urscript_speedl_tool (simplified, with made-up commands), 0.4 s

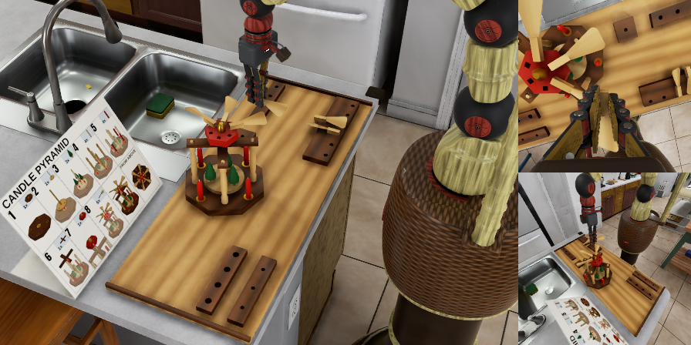R -3 1105 1392, 0 100 1, 64 -1 77, 11. Base. Camera 1385, 0 70 71, 100 0 0

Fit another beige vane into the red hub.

speedl(in_tool([-0.006, -0.201, -0.030, 0.00, -0.01, 0.05]), a=5)
rq_move(254)
set_base([0.000, 0.000, 0.000])
